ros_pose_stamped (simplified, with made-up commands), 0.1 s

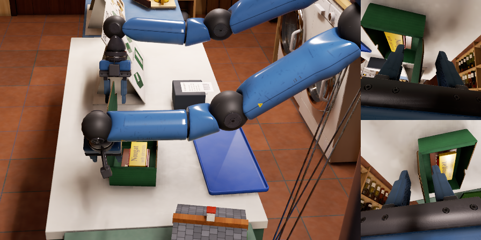R 710 -79 160, -4 34 -94, -100 -8 1, 40. L 689 193 131, 3 -60 -80, 100 8 -2, 56. Base. Camera 432 1449 1017, 4 -86 -51, -100 -7 3
right_pose: {position: {x: 0.7104, y: -0.0792, z: 0.1596}, orientation: {x: -0.722, y: 0.670, z: 0.131, w: 0.113}}
right_gripper: {position: 0.0398}
left_pose: {position: {x: 0.6891, y: 0.1926, z: 0.1307}, orientation: {x: 0.642, y: 0.698, z: -0.223, w: 0.225}}
left_gripper: {position: 0.0563}
base: {forward: 0.0000, left: 0.0000, turn_left: 0.000}

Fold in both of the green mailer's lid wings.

left_pose: {position: {x: 0.6895, y: 0.1926, z: 0.1309}, orientation: {x: 0.642, y: 0.698, z: -0.223, w: 0.225}}
base: {forward: 0.0000, left: 0.0001, turn_left: 0.000}
